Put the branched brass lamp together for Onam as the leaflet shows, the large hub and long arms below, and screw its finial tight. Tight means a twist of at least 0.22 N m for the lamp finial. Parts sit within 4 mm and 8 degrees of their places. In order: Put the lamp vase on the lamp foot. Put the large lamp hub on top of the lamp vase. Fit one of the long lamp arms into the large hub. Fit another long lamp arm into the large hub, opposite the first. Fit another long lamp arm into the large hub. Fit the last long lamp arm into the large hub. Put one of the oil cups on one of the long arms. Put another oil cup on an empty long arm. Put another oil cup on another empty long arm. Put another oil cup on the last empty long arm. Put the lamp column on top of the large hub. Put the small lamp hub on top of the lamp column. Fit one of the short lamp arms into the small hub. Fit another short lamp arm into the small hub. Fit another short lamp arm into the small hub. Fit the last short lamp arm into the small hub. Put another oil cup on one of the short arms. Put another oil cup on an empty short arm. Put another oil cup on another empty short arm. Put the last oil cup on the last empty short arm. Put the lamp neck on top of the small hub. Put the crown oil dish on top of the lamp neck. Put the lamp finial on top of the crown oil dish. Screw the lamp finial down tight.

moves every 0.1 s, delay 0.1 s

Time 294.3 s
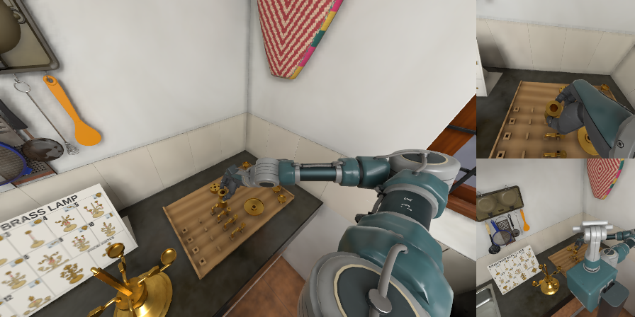C538 R481617344456587477455501589013t515527624i515565625m507545562r490543556l478542551e591559313 E460538

R455470454499474500500
R455470454499474500500
R455470454500474500500
R455470453500475501500
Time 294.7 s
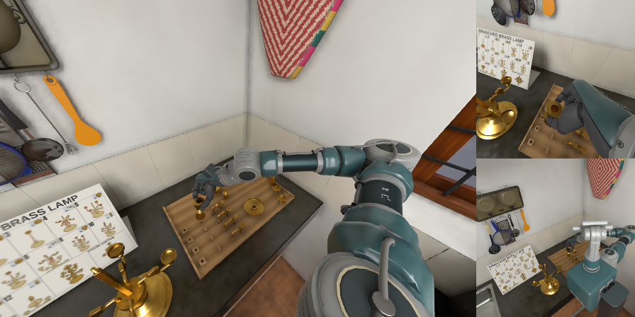C538 R463605325468587462425502567014t515526624i515565625m507545562r490543556l478542551e578558325 E460538

R455470453500475500500
R455470454500476500500
R455470454500477500500e441474522
R457471455499479500500e440471516
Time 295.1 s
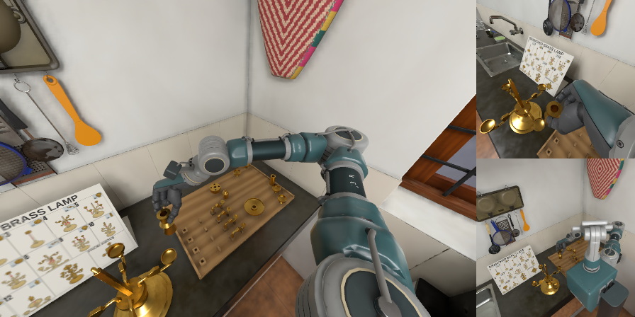C538 R445593307483587453407502537014t515526624i515565625m507545562r490543556l478542551e555554336 E460538

R460472457500481500500e442478511
R464476460499483500500e446490507
R468478465500485501500e451491503
R473482471500488501500e459493500
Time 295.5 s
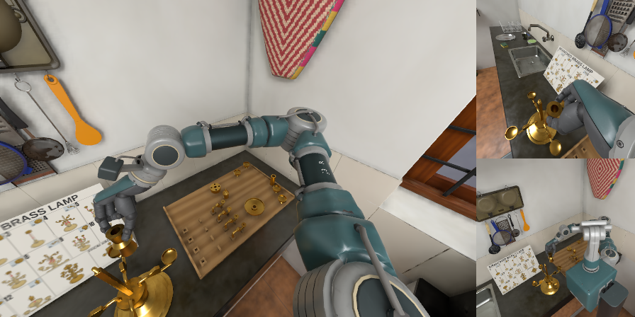C538 R432583292495586450401502514014t515526624i515565625m507545562r490543556l478542551e537547340 E460538

R479486477500492501500
R486493484500495500500
R492500490
R497504495
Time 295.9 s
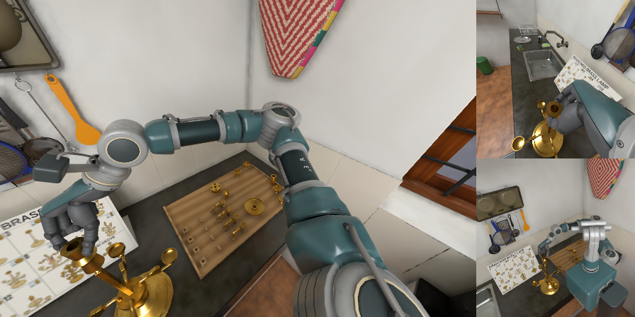C538 R423578282501586450400502500014t515526624i515565625m507545562r490543556l478542551e522544339 E460538

R500504498499500500500
hold
hold
hold
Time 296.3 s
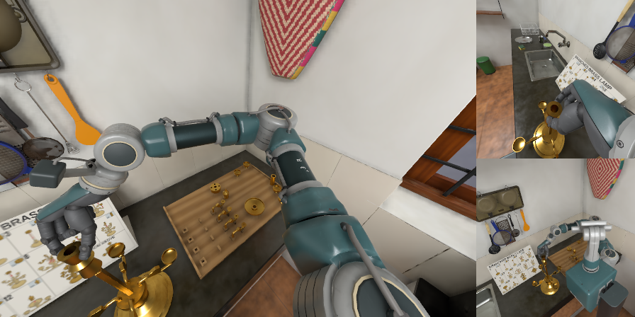C538 R422580282502586449400502500014t515526624i515565625m507545562r490543556l478542551e522545339 E460538

hold
hold
R500499498
R500500497
hold
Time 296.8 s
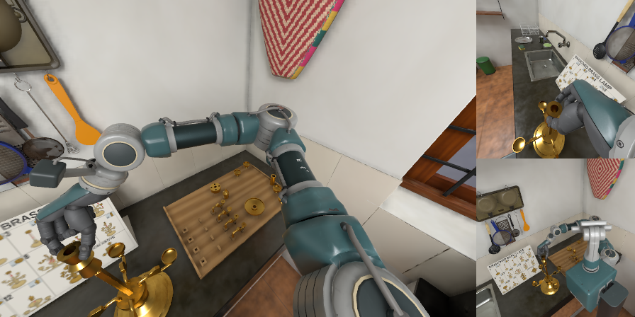C538 R422579282501586449400502500014t515526624i515565625m507545562r490543556l478542551e522545339 E460538

hold
hold
R500499497504500501500
R499499496507500502500
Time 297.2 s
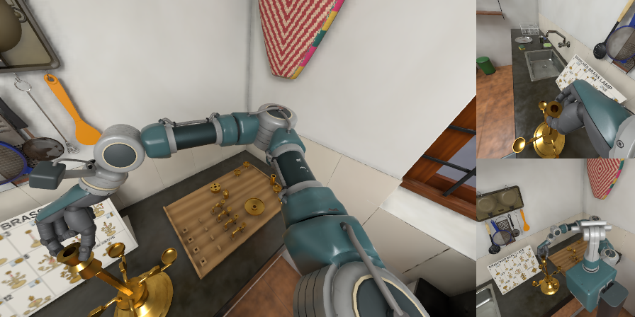C538 R422580282501586449400502500014t515526624i515565625m507545562r490543556l478542551e522545339 E460538

R499500496506500502500
R499502498
R500507499
R500510499
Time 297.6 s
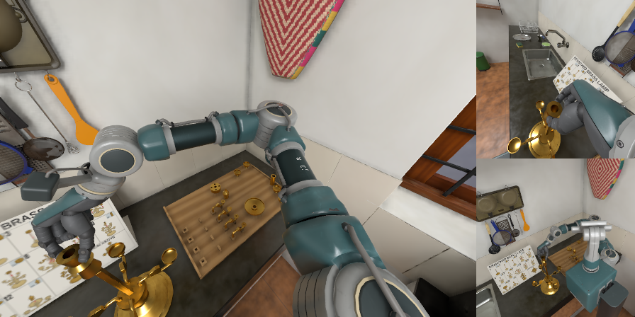C538 R422581281500589455400499500014t515526624i515565625m507545562r490543556l478542551e521544339 E460538

R501512498
R500510498
R500508498
R500506498
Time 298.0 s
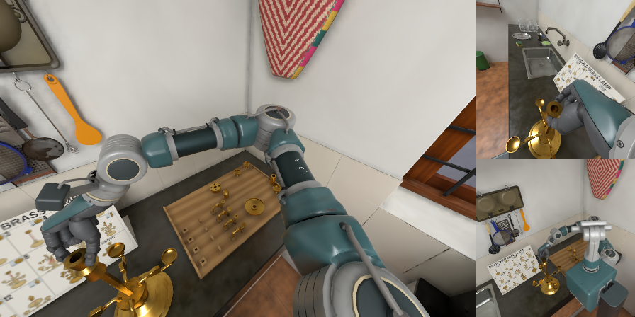C538 R422586281500589455400500500014t515526624i515565625m507545562r490543556l478542551e521546339 E460538

hold
hold
hold
R499508499e500500500
R499519499
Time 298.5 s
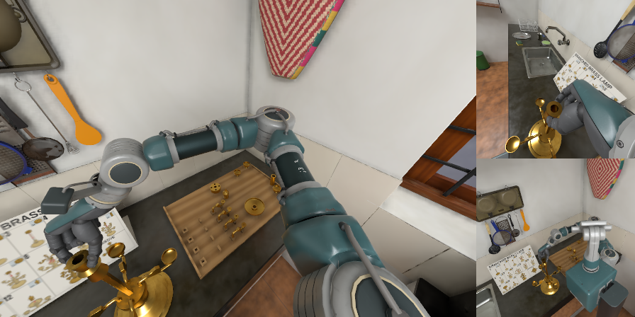C538 R422587281500589455400500500014t515526624i515565625m507545562r490543556l478542551e521547339 E460538

R500531499
R500538498
R500546498
R500551498e497525501
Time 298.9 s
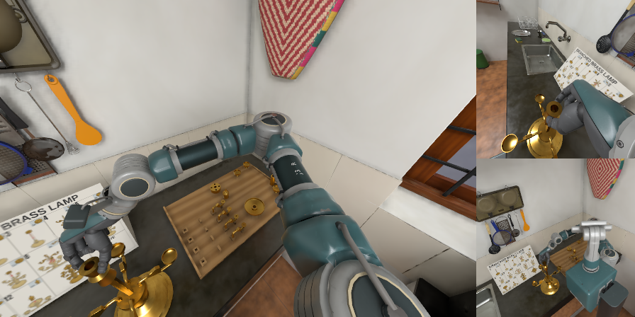C538 R422601281500589455400500500014t515526624i515565625m507545562r490543556l478542551e520554340 E460538

R500550498
R500543498
R500533498
R500525498
